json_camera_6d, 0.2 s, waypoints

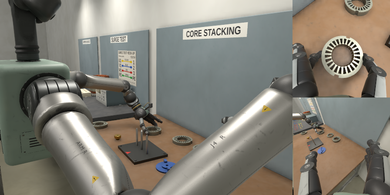R 287 67 630, 13 13 98, 99 7 -14, 126, tips 0 -75 145, 23 74 147, 0 74 147, -23 74 147. L 34 187 1424, 57 81 -15, -49 18 -85, 100, tips 0 63 146, 23 -97 134, 0 -54 147, -23 -101 131. Base. Camera 499, -1 -98 -21
{"right": {"position": [0.287, 0.067, 0.630], "rotation": [0.082, -0.990, 0.117, 0.988, 0.065, -0.143], "gripper": 0.126, "thumb": [0.000, -0.075, 0.145], "index": [0.023, 0.074, 0.147], "middle": [0.000, 0.074, 0.147], "ring": [-0.023, 0.074, 0.147]}, "left": {"position": [0.034, 0.187, 1.424], "rotation": [0.662, -0.562, -0.496, -0.487, 0.180, -0.855], "gripper": 0.100, "thumb": [0.000, 0.063, 0.146], "index": [0.023, -0.097, 0.134], "middle": [0.000, -0.054, 0.147], "ring": [-0.023, -0.101, 0.131]}, "base": [0.000, 0.000, 0.000]}

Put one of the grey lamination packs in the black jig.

{"right": {"position": [0.286, 0.066, 0.631], "rotation": [0.081, -0.990, 0.116, 0.988, 0.064, -0.143], "gripper": 0.126, "thumb": [0.000, -0.075, 0.145], "index": [0.023, 0.074, 0.147], "middle": [0.000, 0.074, 0.147], "ring": [-0.023, 0.074, 0.147]}, "left": {"position": [0.034, 0.187, 1.423], "rotation": [0.663, -0.561, -0.495, -0.487, 0.179, -0.855], "gripper": 0.085, "thumb": [0.000, 0.026, 0.145], "index": [0.023, -0.093, 0.137], "middle": [0.000, 0.000, 0.135], "ring": [-0.023, -0.095, 0.136]}, "base": [0.000, 0.000, -0.001]}
